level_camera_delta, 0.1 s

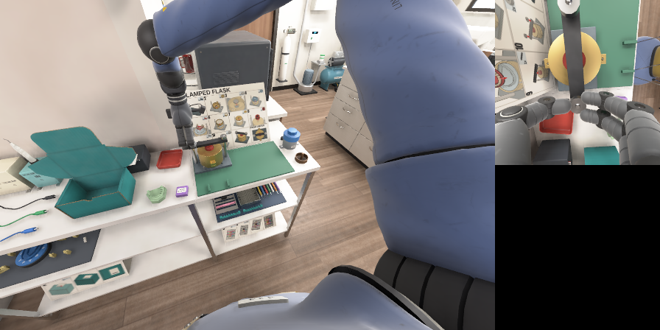R -237 422 551, -1 100 0, 18 0 -98, 14, tips 0 -21 158, 15 15 160, -15 15 160. Camera 559, 0 71 71, 100 0 0

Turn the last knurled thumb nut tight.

R501499499500548499487t500511494i500492495m500490495
